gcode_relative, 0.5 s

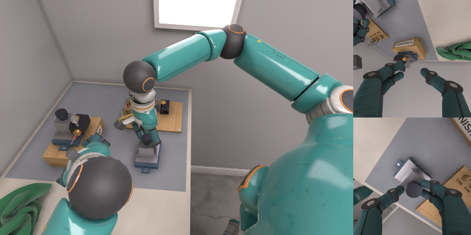R 482 -6 102, 1 -2 -100, 96 -28 2, 32, tips 0 -25 145, 12 25 146, -12 24 146. L 517 172 202, 73 -19 -65, 3 97 -25, 34, tips 0 26 146, 12 -25 147, -12 -25 147. Base. Camera 224 253 587, 35 -59 -73, -83 -56 4

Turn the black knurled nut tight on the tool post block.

T1 G91 G1 X0.8 Y-1.5 Z0.4 A-0.2 B0.4 C63.2 S32.4
T2 G91 G1 X0.0 Y0.0 Z0.0 A0.0 B0.0 C0.0 S34.0
